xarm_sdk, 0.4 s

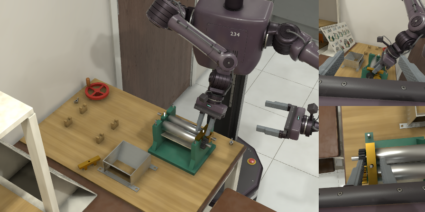R 441 10 178, 45 -12 -88, -25 -97 0, 31. L 500 223 376, -6 -100 -7, -100 5 6, 110. Base. Camera 1661 263 1432, -70 -24 -67, -34 94 0
right.set_servo_cartesian([440.8, 9.8, 178.1, 179.8, -28.0, -14.1])
right.set_gripper_position(242)
left.set_servo_cartesian([500.2, 223.2, 376.0, 140.3, -85.0, -53.5])
left.set_gripper_position(850)
base.move(0.0, 0.0, 0.0)

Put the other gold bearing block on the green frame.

right.set_servo_cartesian([436.1, 10.7, 186.0, 179.8, -28.0, -14.1])
right.set_gripper_position(265)
left.set_servo_cartesian([500.4, 223.3, 376.1, 140.7, -85.0, -53.9])
base.move(-0.1, 0.1, 0.0)
